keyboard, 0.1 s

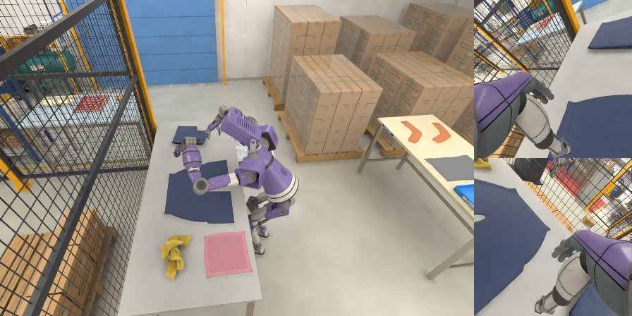R -177 1219 1595, 0 100 0, -88 0 -47, 81, tips 15 0 125, 21 96 126, 4 95 125, -12 95 122. L -366 1169 1280, 0 100 0, 81 -1 -58, 81, tips 15 0 124, 21 -95 125, 4 -95 125, -12 -95 121. Base. Camera 2262, 0 68 74, 100 -1 0

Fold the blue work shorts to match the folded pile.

R> d4 f3 s2 q4 x8 thumb 0 -8 -1 index 0 1 -1 L> a6 f4 w4 e1 x7 thumb 0 9 -1 index 0 -4 -1 middle 0 -1 0 ring 0 1 0
